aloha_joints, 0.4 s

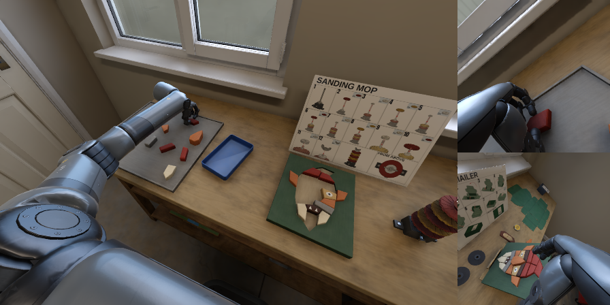R joints 129 88 -122 51 -96 108 -113, 488 -586 1181, -12 21 -97, -13 -97 -19, 96, tips 17 -13 122, 29 106 123, 6 107 125, -18 107 121. L joints 36 54 -29 68 55 -52 12, 699 456 800, 0 0 -100, -100 -4 0, 11, tips 18 -26 108, 25 -63 109, 6 -43 75, -13 -40 67. Torso joints 589. Base. Head 22 48. Camera 123 29 1342, 62 25 -74, 37 -93 0
[0.630, 0.937, -0.513, 1.180, 0.953, -0.906, 0.217, 0.11, 0.018, -0.026, 0.108, 0.025, -0.063, 0.109, 0.006, -0.043, 0.075, -0.013, -0.040, 0.067, 2.257, 1.537, -2.123, 0.898, -1.675, 1.893, -1.971, 1.00, 0.017, -0.013, 0.122, 0.029, 0.106, 0.123, 0.006, 0.107, 0.125, -0.018, 0.107, 0.121, 0.589, 0.000, 0.000, 0.000, 0.384, 0.839]

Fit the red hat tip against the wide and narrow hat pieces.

[0.630, 0.936, -0.514, 1.177, 0.953, -0.905, 0.216, 0.00, 0.018, -0.031, 0.106, 0.024, -0.056, 0.106, 0.006, -0.044, 0.070, -0.013, -0.040, 0.062, 2.256, 1.536, -2.122, 0.897, -1.674, 1.893, -1.971, 1.00, 0.017, -0.013, 0.122, 0.029, 0.106, 0.124, 0.006, 0.107, 0.125, -0.018, 0.107, 0.121, 0.589, 0.000, 0.000, 0.000, 0.382, 0.839]
